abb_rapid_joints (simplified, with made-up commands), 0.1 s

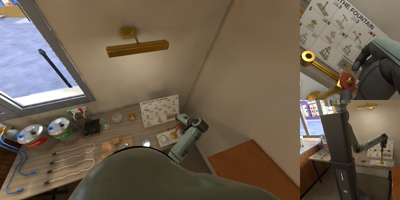R joints 65 10 102 33 -93 -56, 392 -378 251, 1 1 -100, 100 -1 1, 28, tips 22 23 129, 22 89 131, 8 52 89, -13 48 80. Torso joints 826. Base. Head -18 50. Camera 103 -24 1042, 61 -20 -77, -31 -95 0
MoveAbsJ [64.8,10.1,102.0,33.4,-93.4,-56.5], v10, fine, tool0;
g_MoveTo 28.2;
Set_thumb [22.5,23.2,129.1];
Set_index [21.9,89.0,130.7];
Set_middle [8.0,52.0,89.2];
Set_ring [-13.4,48.1,79.7];
Set_torso [826.3];
Set_base [0.0,0.0,0.0];
Set_head [-18.1,50.0];

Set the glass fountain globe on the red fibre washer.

MoveAbsJ [65.1,10.1,105.5,33.7,-96.4,-54.7], v150, fine, tool0;
g_MoveTo 28.0;
Set_index [22.0,88.3,130.6];
Set_middle [8.1,52.0,89.0];
Set_ring [-13.5,48.3,78.9];
Set_base [0.2,0.0,0.0];
Set_head [-18.1,50.1];
